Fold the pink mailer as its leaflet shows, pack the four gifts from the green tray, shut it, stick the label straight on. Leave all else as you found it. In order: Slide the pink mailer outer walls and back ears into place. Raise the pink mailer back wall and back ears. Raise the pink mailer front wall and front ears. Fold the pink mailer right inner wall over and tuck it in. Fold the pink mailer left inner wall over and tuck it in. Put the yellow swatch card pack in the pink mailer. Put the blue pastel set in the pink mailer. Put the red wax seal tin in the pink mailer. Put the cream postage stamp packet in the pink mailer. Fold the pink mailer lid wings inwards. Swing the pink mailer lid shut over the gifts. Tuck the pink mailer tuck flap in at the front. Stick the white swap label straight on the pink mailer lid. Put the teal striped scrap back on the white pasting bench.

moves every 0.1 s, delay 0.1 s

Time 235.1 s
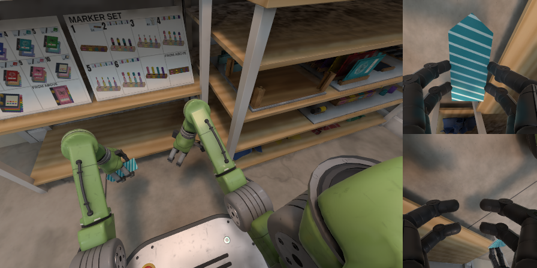C551 R475647337467594489468478408025t519479630i518521631m482521630r482479631e530613279 L420652328507597523449483584049t518531646i518466646m482465646r482531646e440625248 E481550

R500492499e500492500 L500492500e501492500
R500492499e500492500 L500492500e501492500
R500491500e500492500 L500491500e501492500
R500491500e500492501 L500490500e500492500
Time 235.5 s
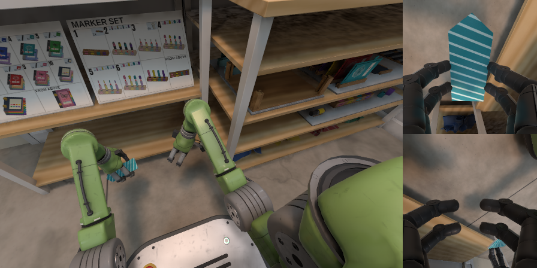C550 R475647337467594489468478408025t519479630i518521631m482521630r482479631e530612279 L420652328507597523449483584049t518531646i518466646m482465646r482531646e440624248 E481550

R500491500e500492500 L500490500e501492500
R500492500e500492500 L500491500e501493500
R500492500e500492500 L500492499e501493499
R500492499e500492500 L500492499e501492499
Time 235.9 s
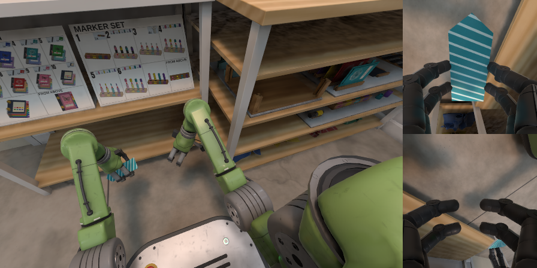C550 R475647337467594489468478408025t519479630i518521631m482521630r482479631e530612279 L420652328507597523449483584049t518531646i518466646m482465646r482531646e439624248 E481550

R500491499e500492500 L500491500e501492500
R500491500e500492500 L500491500e501492500
R500490500e500492500 L500491500e501492500
R500490500e500492500 L500491500e501492500
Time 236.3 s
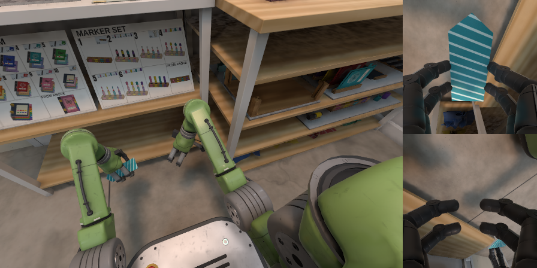C550 R475647337467594489468478408025t519479630i518521631m482521630r482479631e530612279 L420652328507597523449483584049t518531646i518466646m482465646r482531646e440625248 E481550

R500492499e500492500 L500491500e501493500
R500492499e500492500 L501491500e501493500
R501492500e500493500 L501492499e501493499
R501492500e500493500 L500492499e501493499
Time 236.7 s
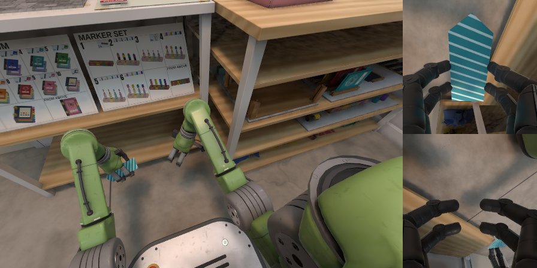C550 R475647337467594489468478408025t519479630i518521631m482521630r482479631e530612279 L420652328507597523449483584049t518531646i518466646m482465646r482531646e440624248 E481550

R500493500e500493500 L500493500e500493500
R500491500e500492500 L500491500e500492500
R500491499e500492500 L500491500e501492500
R500490499e500492500 L500490500e500492500
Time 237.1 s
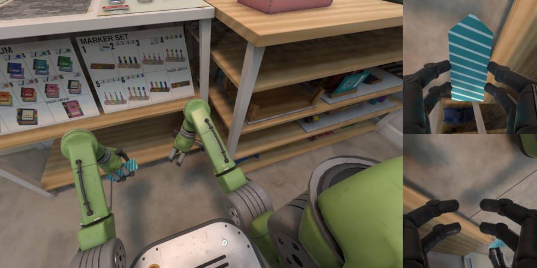C550 R475647337467594489468478408025t519479630i518521631m482521630r482479631e530612279 L420652328507597523449483584049t518531646i518466646m482465646r482531646e440625248 E481550

R500492500e500492500 L500491500e501493500
R500492500e500492500 L500492499e501493500
R500492500e500493500 L500493499e501493499
R500492499e500493500 L500492500e501493500
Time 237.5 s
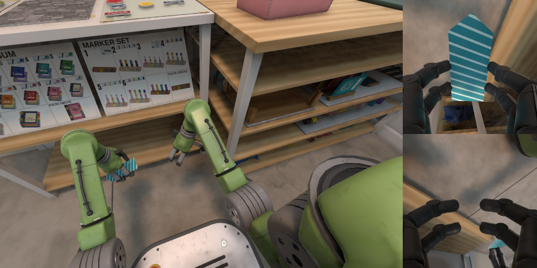C550 R475647337467594489468478408025t519479630i518521631m482521630r482479631e530612279 L420652328507597523449483584049t518531646i518466646m482465646r482531646e440625248 E481550

R500492499e500493500 L500492500e501493500
R501493500e500493500 L500492500e501493500
R501492500e500493501 L500492499e501493500
R500492500e500493500 L501492500e501493500
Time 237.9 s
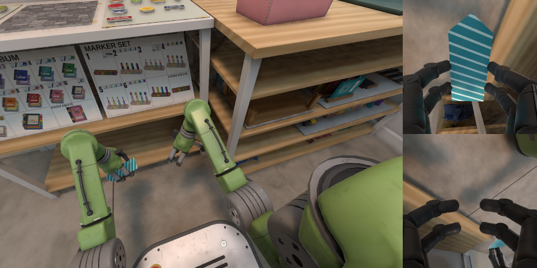C550 R475647337467594489468478408025t519479630i518521631m482521630r482479631e530612279 L420652328507597523449483584049t518531646i518466646m482465646r482531646e440624248 E481550

R500492500e500493500 L501492500e501493500
R500492499e500493500 L500492500e500493500
R500492499e500493500 L500492499e500493500
R500492500e500492500 L500491499e500493500
